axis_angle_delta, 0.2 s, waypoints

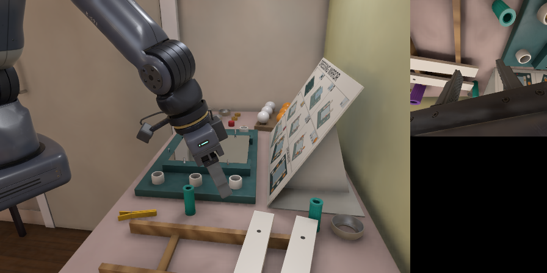R 285 -448 106, 26 -22 -94, 59 81 -3, 60. Base. Camera -58 -734 375, 68 63 -37, 66 -75 -5

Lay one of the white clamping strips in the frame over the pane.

position: -1.5 -2.7 0.0; rotation: 0.04 0.37 0.93 14.0
base: 0.0 0.0 0.0
